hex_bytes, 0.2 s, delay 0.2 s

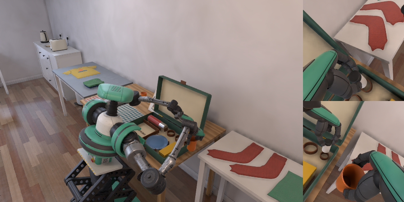R 238 789 981, -11 98 14, 76 -1 65, 52, tips 15 13 124, 23 80 125, 6 79 125, -10 43 56, -22 42 51. L 243 845 1147, 3 98 -17, -99 0 -16, 25, tips 16 -26 124, 23 -65 126, 6 -66 125, -10 -43 56, -22 -42 51. Base. Camera 973, 0 47 88, 100 1 0

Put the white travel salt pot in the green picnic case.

8008008008008008009EC8008008008008008008008008008008008008008008007CF8008AF828813805E59800800800800800800800800800800800800800800800800800800
